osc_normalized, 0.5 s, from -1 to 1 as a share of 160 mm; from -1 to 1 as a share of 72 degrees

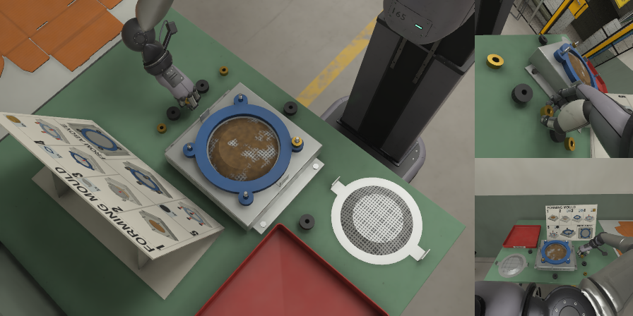R 454 -317 26, 0 0 -100, -1 100 0, 15, tips 13 26 104, 20 54 105, 5 52 105, -8 36 47. Base. Camera 768 176 991, -27 -29 -92, -68 74 -3

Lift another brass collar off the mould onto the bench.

[0.000, 0.004, -0.029, 0.000, 0.000, 0.000, 0.99, 0.000, 0.000, 0.000, 0.000, 0.000, 0.000, 0.000, 0.000, 0.000, 0.000, 0.000, 0.000, 0.000, 0.000, 0.000]
